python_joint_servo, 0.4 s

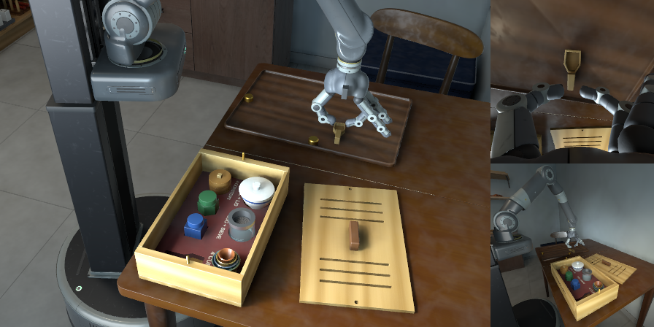R joints 5 40 6 106 -17 40 6, 595 -3 58, 0 0 -100, 98 -19 0, 26, tips 0 -26 158, 30 124 157, 0 23 160, -30 123 159. Torso joints 731. Base. Camera 357 -1231 936, -1 77 -64, 100 2 1
arm.servo_j([0.087, 0.703, 0.103, 1.843, -0.305, 0.696, 0.107])
arm.gripper.move(0.026)
arm.move_thumb(0.000, -0.026, 0.158)
arm.move_index(0.030, 0.124, 0.157)
arm.move_middle(0.000, 0.023, 0.160)
arm.move_ring(-0.030, 0.123, 0.159)
torso.move(0.731)
base.move(0.000, 0.000, 0.000)

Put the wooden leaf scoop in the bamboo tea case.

arm.servo_j([0.088, 0.696, 0.104, 1.841, -0.307, 0.711, 0.101])
arm.move_ring(-0.030, 0.124, 0.157)
